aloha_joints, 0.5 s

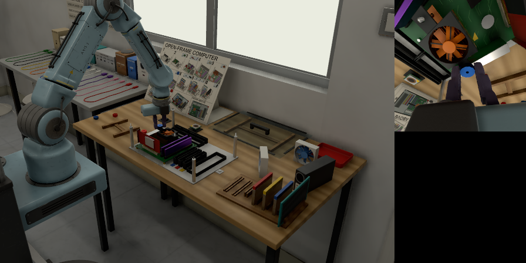R joints -7 36 -13 118 8 32 89, 504 -28 80, 0 0 -100, -90 43 0, 22. Torso joints 475. Base. Camera -375 -1029 742, 65 60 -46, 68 -73 0
[-0.116, 0.628, -0.229, 2.063, 0.146, 0.551, 1.553, 0.30, 0.475, 0.000, 0.000, 0.000]

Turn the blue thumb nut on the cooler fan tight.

[-0.046, 0.623, -0.121, 2.055, 0.009, 0.540, 1.268, 0.51, 0.475, 0.000, 0.000, 0.000]
